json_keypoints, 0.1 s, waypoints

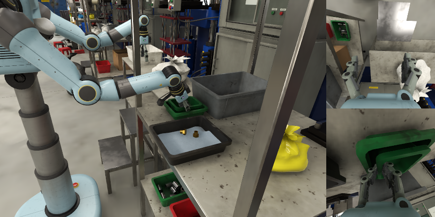R 673 -248 40, 50 24 -83, -5 97 25, 4. L 615 241 166, 0 0 -100, 0 100 0, 104. Camera 226 -1023 497, 34 82 -46, 93 -38 1
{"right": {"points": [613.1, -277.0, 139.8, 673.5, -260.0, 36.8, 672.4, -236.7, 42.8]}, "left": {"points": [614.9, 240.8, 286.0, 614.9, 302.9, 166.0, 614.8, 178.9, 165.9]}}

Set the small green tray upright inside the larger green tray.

{"right": {"points": [612.4, -277.0, 138.1, 673.3, -257.9, 35.9, 672.4, -238.6, 41.0]}, "left": {"points": [614.7, 240.8, 286.1, 614.6, 302.8, 166.2, 614.6, 178.8, 166.1]}}
